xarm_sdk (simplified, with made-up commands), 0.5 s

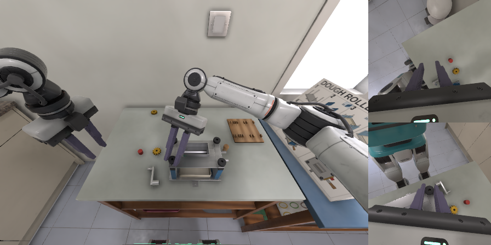R 349 40 146, -50 29 -82, 50 86 0, 26. L 368 288 176, 0 0 -100, 95 -31 1, 36. Base. Head 0 46. Camera 150 0 526, 70 0 -72, 0 -100 0
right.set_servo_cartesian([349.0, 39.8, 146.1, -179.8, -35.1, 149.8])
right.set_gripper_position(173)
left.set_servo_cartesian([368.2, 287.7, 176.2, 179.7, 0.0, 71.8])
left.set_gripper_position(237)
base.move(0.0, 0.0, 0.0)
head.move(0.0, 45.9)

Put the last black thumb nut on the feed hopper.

right.set_servo_cartesian([346.2, 39.8, 144.5, -179.6, -34.9, 149.6])
right.set_gripper_position(0)
left.set_servo_cartesian([368.4, 287.8, 176.4, 179.7, 0.0, 71.8])
base.move(0.0, -0.1, 0.0)
head.move(-0.2, 45.9)
